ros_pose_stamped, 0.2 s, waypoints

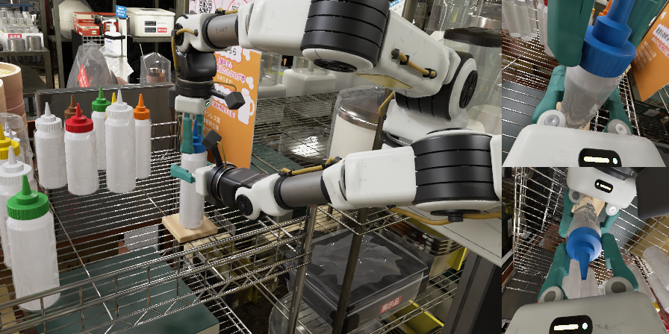R 342 -458 192, 0 0 -100, 75 66 0, 40. L 341 -466 133, 14 -98 -12, -99 -14 0, 46. Camera 721 236 500, -55 -73 -41, -82 56 9
right_pose: {position: {x: 0.3422, y: -0.4581, z: 0.1919}, orientation: {x: -0.410, y: -0.912, z: -0.001, w: 0.002}}
right_gripper: {position: 0.0400}
left_pose: {position: {x: 0.3409, y: -0.4658, z: 0.1329}, orientation: {x: 0.567, y: -0.490, z: 0.500, w: 0.433}}
left_gripper: {position: 0.0462}

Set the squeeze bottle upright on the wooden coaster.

right_pose: {position: {x: 0.3425, y: -0.4585, z: 0.1897}, orientation: {x: -0.426, y: -0.905, z: -0.002, w: 0.002}}
right_gripper: {position: 0.0581}
left_pose: {position: {x: 0.3438, y: -0.4676, z: 0.1332}, orientation: {x: 0.573, y: -0.480, z: 0.510, w: 0.425}}
left_gripper: {position: 0.0720}
